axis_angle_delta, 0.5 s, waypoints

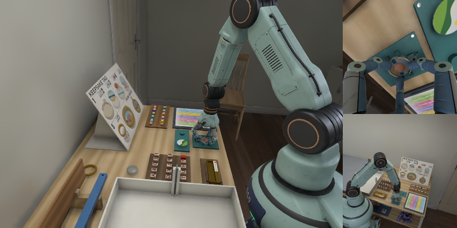R 200 -345 9, 0 0 -100, 48 -88 0, 37, tips 0 -27 132, 23 13 132, -23 13 132. Base. Camera 359 504 601, 1 -88 -48, -100 -4 6

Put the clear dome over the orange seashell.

position: -0.2 -0.2 1.1; gripper: 3.8; thumb: 0.0 0.0 0.0; index: 0.0 0.0 0.0; middle: -0.1 0.0 0.0
base: 0.0 0.0 0.0
